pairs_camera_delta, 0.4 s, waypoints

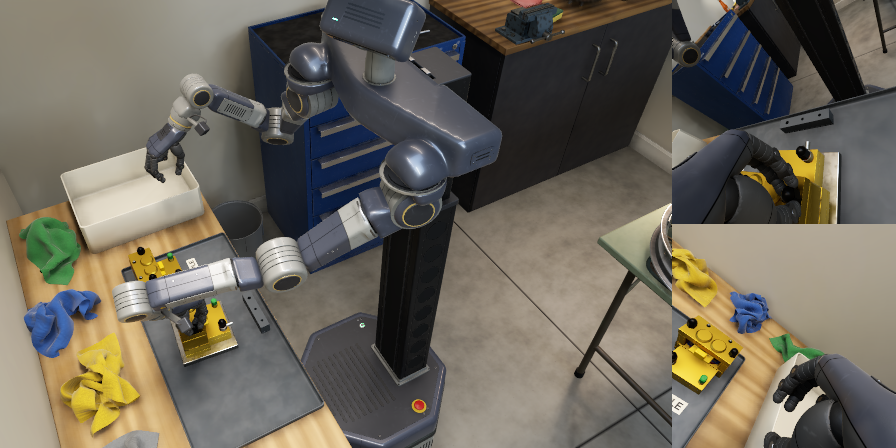R -436 -132 1596, -1 71 71, -88 34 -34, 29, tips 15 25 124, 24 69 125, 6 68 125, -10 40 66, -21 39 59. L -326 234 1398, 0 71 71, -51 61 -61, 11, tips 15 -32 124, 24 -57 125, 7 -59 126, -10 -43 56, -22 -41 51. Base. Camera 1272, 0 -71 -71

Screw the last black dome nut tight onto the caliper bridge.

R: position x=-1 y=-1 z=+0 rotation rx=+0.0 ry=-0.1 rz=+0.1 grip=+1 thumb thumb_x=+0 thumb_y=-1 thumb_z=+0 index index_x=+0 index_y=+1 index_z=+0 middle middle_x=+0 middle_y=+1 middle_z=+0 ring ring_x=+0 ring_y=+0 ring_z=+0 little little_x=+0 little_y=+0 little_z=+0 | L: position x=+0 y=-3 z=-3 rotation rx=+0.0 ry=-11.1 rz=-11.2 grip=+10 thumb thumb_x=+0 thumb_y=+7 thumb_z=+0 index index_x=+0 index_y=-8 index_z=+0 middle middle_x=+0 middle_y=-8 middle_z=+0 ring ring_x=+0 ring_y=+0 ring_z=+1 little little_x=+1 little_y=+1 little_z=+1 | base forward=+0 left=+0 turn_left=+0.0
